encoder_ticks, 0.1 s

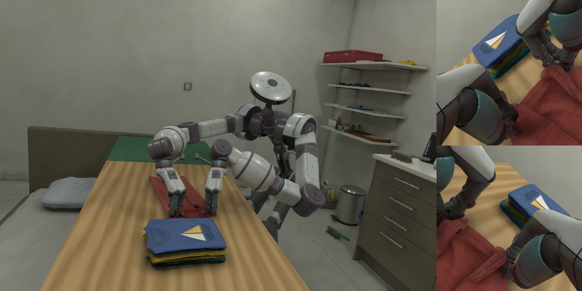R joints 119 5 -79 45 102 -64 -43, 952 143 24, 1 1 -100, 24 97 1, 0, tips 20 50 153, 29 67 156, 5 55 152. L joints 91 33 -47 104 23 -115 79, 820 207 24, 1 0 -100, -72 -69 -1, 0, tips 21 -45 154, 31 -62 155, 6 -62 154. Torso joints 275. Base. Camera 1663 956 551, -73 -64 -22, -68 73 11
3407,2109,1153,2555,3210,1325,1555,0,20,50,153,29,67,156,5,55,152,3088,2420,1514,3228,2306,745,2949,0,21,-45,154,31,-62,155,6,-62,154,275,0,0,2048

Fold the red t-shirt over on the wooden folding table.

3406,2106,1153,2547,3209,1325,1551,0,26,85,137,29,41,144,7,49,148,3087,2420,1513,3224,2305,747,2948,0,26,-83,138,28,-38,143,7,-51,148,275,0,0,2048
